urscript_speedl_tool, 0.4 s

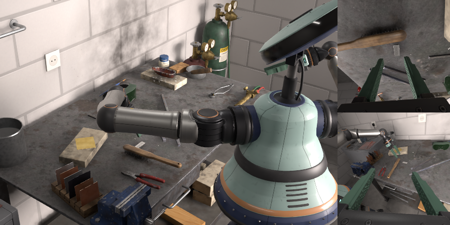R 390 709 1545, -92 38 0, 13 32 94, 80. L -109 1003 1565, 24 91 34, -81 0 58, 44. Camera 1107, 2 50 86, 100 -3 0

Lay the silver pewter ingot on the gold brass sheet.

speedl(in_tool([0.000, 0.000, 0.000, 0.00, 0.00, 0.00]), a=5) # right
rq_move(0) # right
speedl(in_tool([-0.041, 0.012, 0.190, 0.00, -0.12, -0.04]), a=5) # left
rq_move(115) # left
